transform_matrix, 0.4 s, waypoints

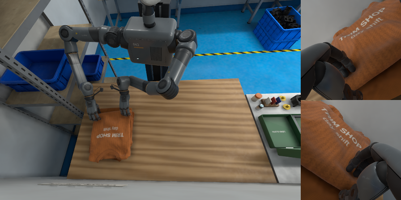R 473 -324 65, 17 7 -98, 92 36 18, 38, tips 17 20 124, 26 74 125, 6 75 125, -15 74 121. L 404 -140 65, 17 4 -98, -96 -23 -17, 39, tips 17 -19 124, 26 -74 125, 6 -74 125, -15 -73 121. Base. Camera 746 192 957, -45 -17 -87, -21 97 -8
right matrix: -0.362 0.917 0.169 0.473 0.932 0.355 0.068 -0.324 0.003 0.182 -0.983 0.065; gripper: 0.038; thumb: 0.017 0.020 0.124; index: 0.026 0.074 0.125; middle: 0.006 0.075 0.125; ring: -0.015 0.074 0.121
left matrix: 0.238 -0.956 0.169 0.404 -0.971 -0.234 0.043 -0.140 -0.001 -0.175 -0.985 0.065; gripper: 0.039; thumb: 0.017 -0.019 0.124; index: 0.026 -0.074 0.125; middle: 0.006 -0.074 0.125; ring: -0.015 -0.073 0.121
base: 0.000 0.000 0.000

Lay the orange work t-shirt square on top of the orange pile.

right matrix: -0.361 0.907 0.218 0.478 0.932 0.351 0.088 -0.321 0.003 0.235 -0.972 0.066; gripper: 0.000; thumb: 0.021 0.063 0.106; index: 0.023 0.047 0.117; middle: 0.006 0.058 0.120; ring: -0.015 0.065 0.121
left matrix: 0.238 -0.947 0.214 0.409 -0.971 -0.231 0.056 -0.139 -0.004 -0.221 -0.975 0.065; gripper: 0.025; thumb: 0.017 -0.027 0.124; index: 0.026 -0.068 0.125; middle: 0.006 -0.068 0.124; ring: -0.015 -0.067 0.121
